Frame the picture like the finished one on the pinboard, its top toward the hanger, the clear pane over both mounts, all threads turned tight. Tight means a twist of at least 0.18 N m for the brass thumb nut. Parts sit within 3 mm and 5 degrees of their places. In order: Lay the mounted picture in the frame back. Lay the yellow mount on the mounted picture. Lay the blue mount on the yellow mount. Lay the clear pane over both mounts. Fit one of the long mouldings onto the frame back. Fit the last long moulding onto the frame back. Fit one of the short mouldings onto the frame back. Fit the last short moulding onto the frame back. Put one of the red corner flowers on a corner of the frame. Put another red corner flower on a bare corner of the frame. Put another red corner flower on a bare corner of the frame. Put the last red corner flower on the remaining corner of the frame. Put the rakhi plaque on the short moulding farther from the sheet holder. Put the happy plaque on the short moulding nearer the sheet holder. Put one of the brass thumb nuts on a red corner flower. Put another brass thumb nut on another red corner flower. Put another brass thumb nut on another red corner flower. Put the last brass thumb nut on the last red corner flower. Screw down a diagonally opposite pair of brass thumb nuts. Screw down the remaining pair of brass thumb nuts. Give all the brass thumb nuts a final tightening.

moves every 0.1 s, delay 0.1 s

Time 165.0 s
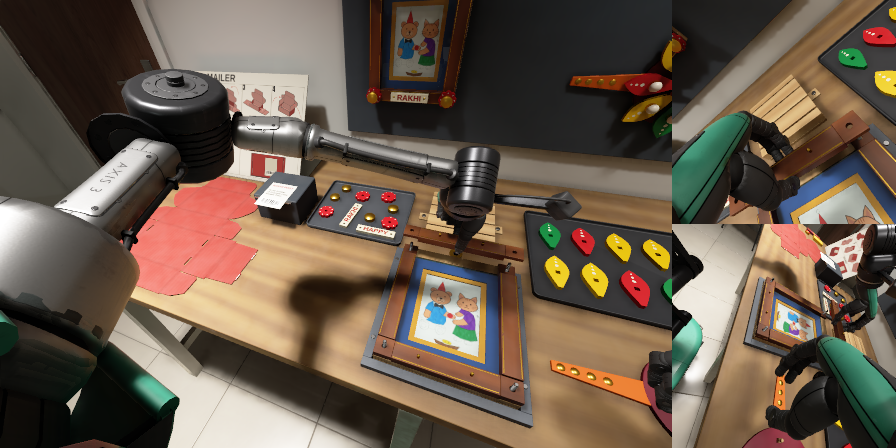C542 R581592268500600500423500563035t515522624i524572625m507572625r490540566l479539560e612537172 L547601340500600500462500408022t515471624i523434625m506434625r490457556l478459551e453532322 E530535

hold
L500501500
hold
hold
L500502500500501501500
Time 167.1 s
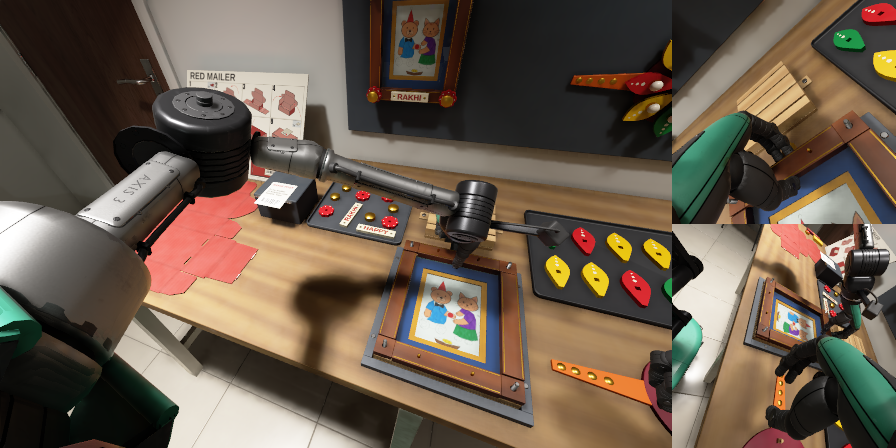C542 R581591268500600500423500563035t515522624i524572625m507572625r490540566l479539560e612537172 L547612340499600501462501407022t515472624i523434625m506435625r490457556l478459551e457537322 E530535

hold
Lt501486496i499507498m500507498
L500498501t500501500i500501500m500501500
Li500499500m500499500
L500496500t500501500i500498500m500498500
L500488499t500501500i500497500m500497500
L500478500t500501500i500497500m500497500
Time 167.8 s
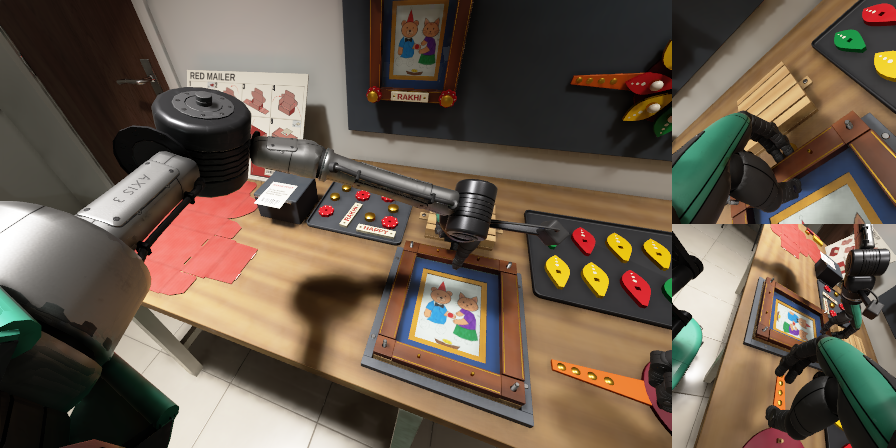C542 R581591268500600500423500563035t515522624i524572625m507572625r490540566l479539560e612537172 L547611340499600501462501407027t515475625i523433625m506433625r490457556l478459551e456536322 E530535

L500469500t500503500i500497500m500497500r500500501
L500463500i500499500r500503503l501502503e495481499
L499465499r500502506l500502505
L500470500r500501504
L500485499499500500500i500499500r500500503
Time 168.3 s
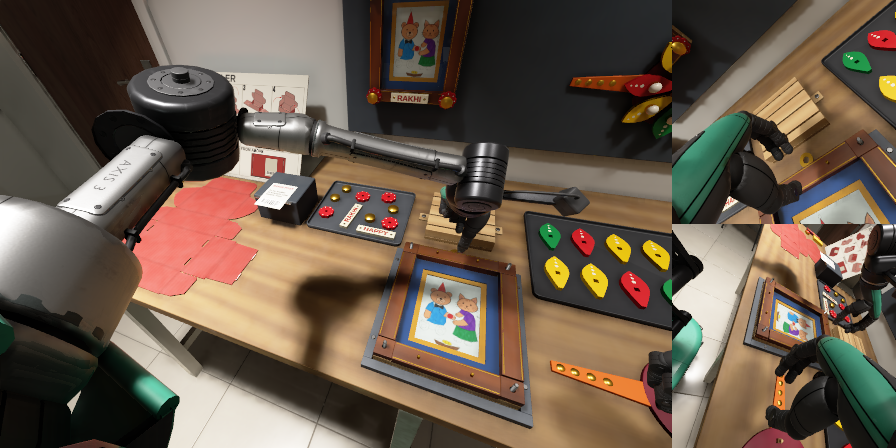C542 R581592268500600500423500563035t515522624i524572625m507572625r490540566l479539560e612537173 L547596341500600501462501407033t515477624i523430625m506429626r490460560l478461555e454529322 E530535

Lr500500502l501500502
L500500500r500500502
Lr500500502l501500502
Lr500500502l500500502
Lr500500502 B499502497
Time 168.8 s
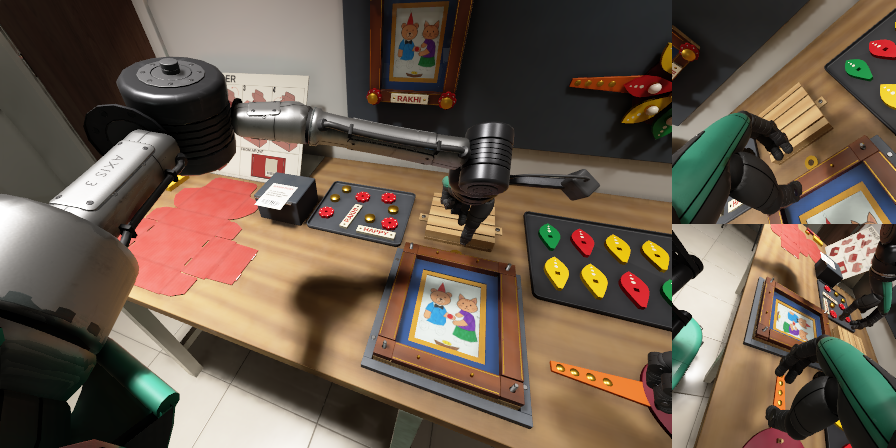C542 R581592268500600500423500563035t515522624i524572625m507572625r490540566l479539560e612537173 L547593341500600500462500407034t515478624i523429625m506429626r490460564l479461558e454529322 E530535

Lr500500502 B498506488
B495512473
B492519458
B490525445
B488530435
